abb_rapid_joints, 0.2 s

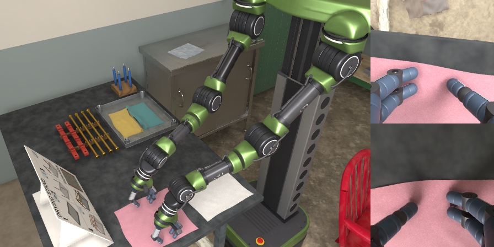R joints -15 41 39 -18 -43 -151, 740 -70 818, 0 0 -100, -100 8 0, 37, tips 0 -28 146, 12 27 147, -12 26 147. L joints -9 41 39 -7 -41 -169, 752 130 818, 0 0 -100, 100 -2 0, 37, tips 0 27 146, 12 -27 147, -12 -26 147. Torso joints 654. Base. Camera 1121 770 1918, -46 -65 -61, -81 58 0
T_ROB_R: MoveAbsJ [-15.0,41.2,39.0,-18.3,-42.9,-151.4], vmax, fine, tool0;
T_ROB_R: g_MoveTo 36.9;
T_ROB_R: Set_thumb [0.0,-27.6,145.6];
T_ROB_R: Set_index [11.5,26.5,146.6];
T_ROB_R: Set_middle [-11.5,26.2,146.9];
T_ROB_L: MoveAbsJ [-8.5,41.0,39.4,-7.1,-40.8,-168.8], vmax, fine, tool0;
T_ROB_L: g_MoveTo 36.7;
T_ROB_L: Set_thumb [0.0,27.3,145.5];
T_ROB_L: Set_index [11.5,-26.7,146.8];
T_ROB_L: Set_middle [-11.5,-26.4,146.6];
Set_torso [653.9];
Set_base [0.0,0.0,0.0];

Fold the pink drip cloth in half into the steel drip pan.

T_ROB_R: MoveAbsJ [-15.0,41.9,37.0,-18.8,-41.8,-150.8], vmax, fine, tool0;
T_ROB_R: g_MoveTo 36.8;
T_ROB_R: Set_thumb [0.0,-27.1,145.5];
T_ROB_R: Set_index [11.5,26.4,146.6];
T_ROB_R: Set_middle [-11.5,26.1,147.0];
T_ROB_L: MoveAbsJ [-8.5,41.5,37.6,-7.3,-39.7,-168.6], vmax, fine, tool0;
T_ROB_L: Set_thumb [0.0,27.5,145.6];
T_ROB_L: Set_index [11.5,-26.3,146.9];
T_ROB_L: Set_middle [-11.5,-26.1,146.6];
Set_base [0.0,-0.1,0.0];
